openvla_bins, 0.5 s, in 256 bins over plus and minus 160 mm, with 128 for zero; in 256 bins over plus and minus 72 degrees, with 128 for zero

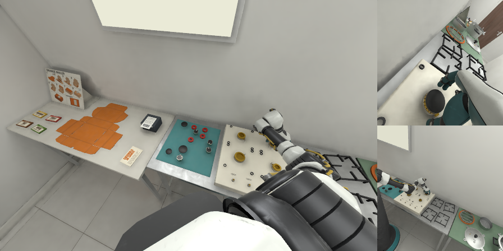R 543 106 789, 1 65 76, 95 24 -21, 71, tips 15 3 125, 24 89 126, 7 90 125, -10 41 61, -22 40 54. Base. Head -26 49. Camera 760, 0 -66 -75

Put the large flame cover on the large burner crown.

56 119 116 127 118 116 187 128 128 128 128 128 128 128 128 128 128 128 129 127 129 128 128 128 128 128 128
